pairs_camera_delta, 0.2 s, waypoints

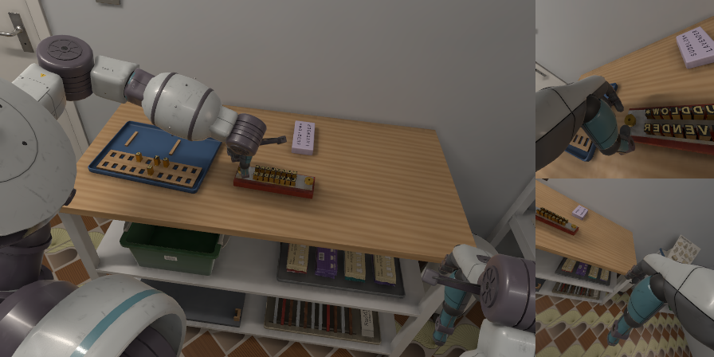R 318 216 662, -6 72 69, 43 -60 67, 119, tips 21 -13 152, 30 130 154, 6 130 155. L -87 -37 1152, -7 70 71, 34 69 -64, 20, tips 24 -29 133, 25 -86 135, 8 -54 92. Base. Camera 831, 6 -72 -69

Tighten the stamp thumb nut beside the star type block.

R: position x=+0 y=+0 z=+0 thumb thumb_x=+0 thumb_y=+0 thumb_z=+0 | L: position x=-1 y=+8 z=+7 rotation rx=+0.1 ry=+0.1 rz=+0.0 grip=+1 thumb thumb_x=+0 thumb_y=-1 thumb_z=+0 index index_x=+0 index_y=-1 index_z=+0 middle middle_x=+0 middle_y=+0 middle_z=+1 | base forward=+0 left=+0 turn_left=+0.0
